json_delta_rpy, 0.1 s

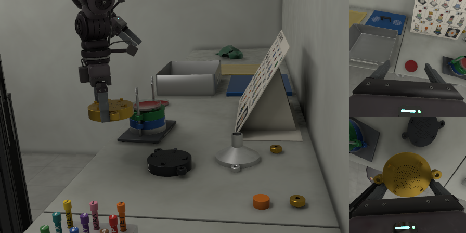R 289 -336 150, 0 -1 -100, 19 -98 1, 108. L 374 257 237, 70 -12 -71, -17 -99 0, 95. Base. Camera 402 -1350 438, 6 95 -30, 100 -8 -5

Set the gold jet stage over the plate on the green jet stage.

{"right": {"position": {"x": 5.3, "y": 22.0, "z": 8.6}, "rotation": {"roll": -0.1, "pitch": 0.0, "yaw": -3.3}, "grip": 0.86}}
